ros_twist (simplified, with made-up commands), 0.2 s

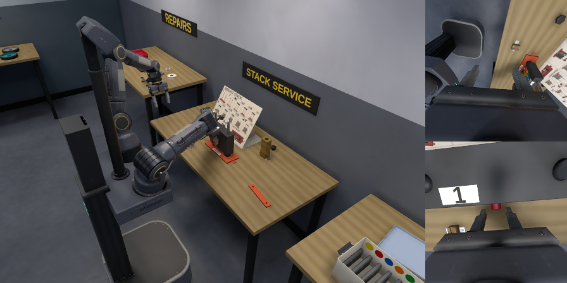R 598 124 824, 23 0 -97, 0 -100 0, 44. L 384 374 1046, 3 -30 -95, 100 9 0, 76. Base. Camera -243 -1134 1897, 45 68 -58, 83 -55 0

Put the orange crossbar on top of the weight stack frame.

right_twist: {linear: {x: -0.075, y: -0.001, z: 0.086}, angular: {x: 0.00, y: 0.00, z: 0.00}}
right_gripper: {position: 0.044}
left_twist: {linear: {x: -0.002, y: -0.001, z: 0.001}, angular: {x: 0.00, y: 0.00, z: 0.00}}
left_gripper: {position: 0.076}
cmd_vel: {linear: {x: 0.000, y: 0.000}, angular: {z: 0.00}}
